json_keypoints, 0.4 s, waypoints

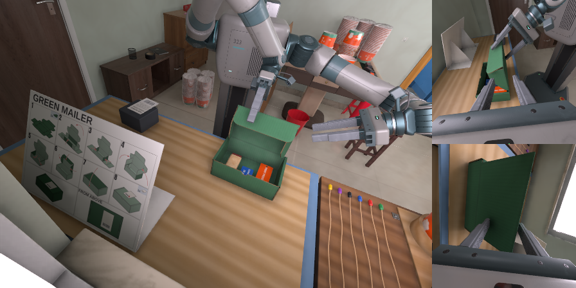R 485 47 190, 75 -17 -65, 63 -14 76, 78. L 530 250 230, -20 -82 -53, -97 24 0, 50. Base. Camera 1070 -40 585, -74 -3 -67, -15 98 13
{"right": {"points": [395.2, 67.4, 267.4, 454.0, 54.4, 152.7, 515.4, 40.4, 227.2]}, "left": {"points": [553.8, 348.2, 294.1, 495.9, 257.9, 230.1, 563.6, 241.3, 230.2]}, "base": [0.0, 0.0, 0.000]}

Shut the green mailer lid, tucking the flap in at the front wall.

{"right": {"points": [457.3, 52.0, 280.0, 475.8, 48.3, 152.2, 556.5, 29.5, 200.4]}, "left": {"points": [621.3, 356.1, 303.7, 565.6, 279.4, 222.3, 633.3, 262.4, 221.9]}, "base": [0.0, 0.2, 0.000]}
